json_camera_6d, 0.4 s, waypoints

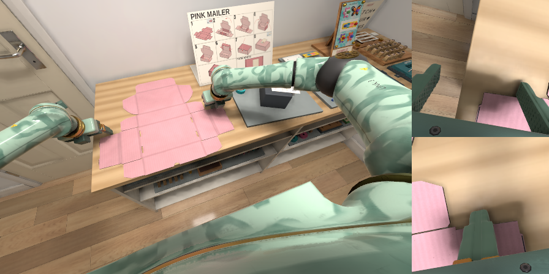R 31 -142 699, -13 19 97, 94 -29 18, 0. L -432 -5 611, -12 19 98, 94 -29 17, 94. Base. Camera 524, 0 -54 -84
{"right": {"position": [0.031, -0.142, 0.699], "rotation": [-0.314, -0.938, 0.145, 0.941, -0.287, 0.181], "gripper": 0.000}, "left": {"position": [-0.432, -0.005, 0.611], "rotation": [-0.313, -0.939, 0.140, 0.942, -0.289, 0.170], "gripper": 0.094}, "base": [0.000, 0.000, 0.000]}

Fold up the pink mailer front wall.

{"right": {"position": [0.036, -0.130, 0.670], "rotation": [-0.319, -0.934, 0.158, 0.939, -0.289, 0.186], "gripper": 0.000}, "left": {"position": [-0.420, 0.004, 0.587], "rotation": [-0.301, -0.938, 0.171, 0.946, -0.272, 0.175], "gripper": 0.094}, "base": [0.000, 0.000, 0.000]}
